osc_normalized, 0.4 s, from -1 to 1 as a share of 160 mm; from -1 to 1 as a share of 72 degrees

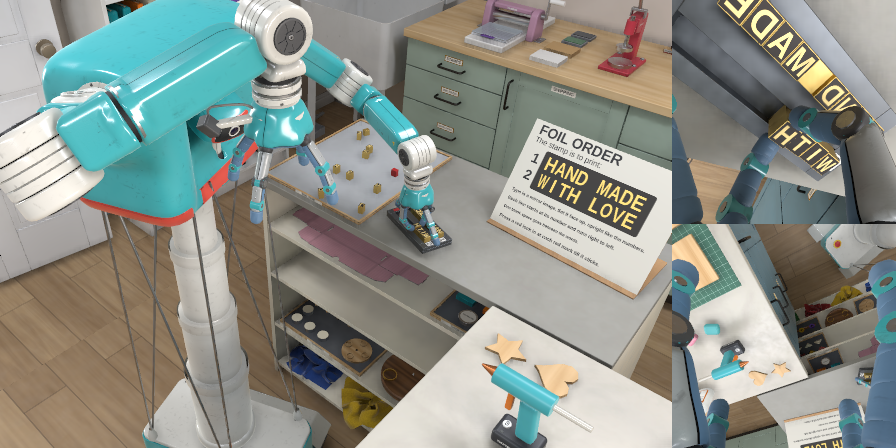R 381 -300 524, 0 0 -100, 0 100 0, 126, tips 0 -73 123, 72 0 123, 0 72 123, -72 0 123. L 439 314 39, 7 7 -100, 67 74 10, 15, tips 0 14 123, 89 0 114, 0 -14 124, -89 0 114. Base. Camera 699 -923 990, -29 74 -61, 93 36 1

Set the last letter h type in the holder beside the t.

[0.000, 0.000, 0.000, 0.000, 0.000, 0.000, -1.00, 0.000, 0.000, 0.000, 0.000, 0.000, 0.000, 0.000, 0.000, 0.000, 0.000, 0.000, 0.000, 0.010, -0.007, -0.017, 0.000, 0.000, 0.000, 1.00, 0.000, 0.000, 0.000, 0.000, 0.000, 0.000, 0.000, 0.000, 0.000, 0.000, 0.000, 0.000, 0.000, 0.000, 0.000]
